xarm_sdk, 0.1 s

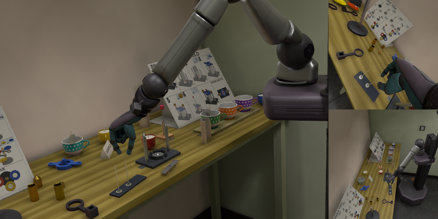R 557 330 126, 5 0 -100, 99 9 5, 7, tips 15 31 125, 16 62 126, 6 44 74, -10 40 66, -21 39 60. Base. Camera -2 1327 590, 36 -89 -29, -93 -35 -10
arm.set_servo_cartesian([557.1, 329.5, 125.8, 177.3, 0.2, 95.4])
arm.set_gripper_position(62)
arm.move_thumb(15.2, 31.0, 124.7)
arm.move_index(15.6, 62.5, 125.5)
arm.move_middle(6.2, 43.6, 74.4)
arm.move_ring(-9.7, 40.2, 66.4)
arm.move_little(-21.3, 38.9, 60.1)
base.move(0.0, 0.0, 0.0)

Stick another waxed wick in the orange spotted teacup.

arm.set_servo_cartesian([556.8, 330.1, 122.8, 177.3, 0.2, 95.4])
arm.set_gripper_position(58)
arm.move_thumb(15.1, 31.1, 124.6)
arm.move_index(15.4, 63.0, 125.6)
arm.move_middle(6.2, 43.5, 74.6)
arm.move_ring(-9.7, 40.2, 66.6)
arm.move_little(-20.9, 39.0, 59.8)
